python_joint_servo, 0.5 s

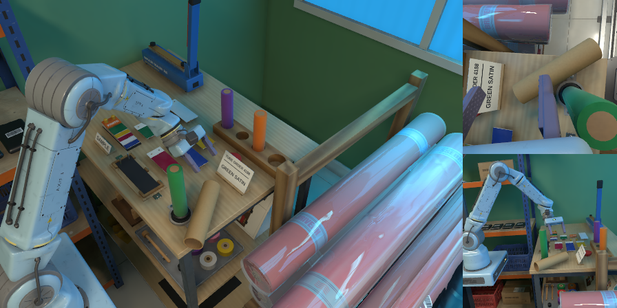R joints -3 26 21 113 -79 78 -69, 521 25 190, 17 -64 -75, -96 -26 0, 67. Torso joints 542. Base. Camera 126 -566 917, 47 54 -69, 75 -66 0
arm.servo_j([-0.052, 0.453, 0.365, 1.964, -1.383, 1.355, -1.203])
arm.gripper.move(0.067)
torso.move(0.542)
base.move(0.000, 0.000, 0.000)

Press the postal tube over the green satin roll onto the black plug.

arm.servo_j([-0.170, 0.603, 0.277, 1.756, -1.346, 1.668, -1.115])
